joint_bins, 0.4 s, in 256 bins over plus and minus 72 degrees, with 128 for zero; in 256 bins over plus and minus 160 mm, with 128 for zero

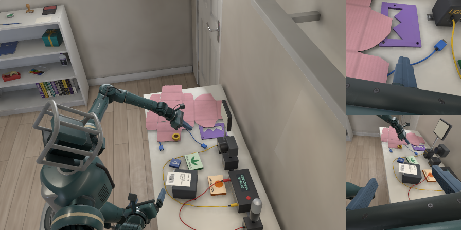R joints 33 44 11 142 -75 84 -25, 313 -137 301, 31 87 -39, 91 -14 40, 110. L joints 101 75 -122 92 -93 23 5, 565 435 46, 70 -16 -70, -24 -97 -2, 0. Torso joints 257. Base. Camera 377 -829 1342, 6 73 -68, 99 -14 -7

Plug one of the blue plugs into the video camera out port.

128 128 128 128 128 128 128 255 127 127 128 126 130 126 127 0 128 128 128 128
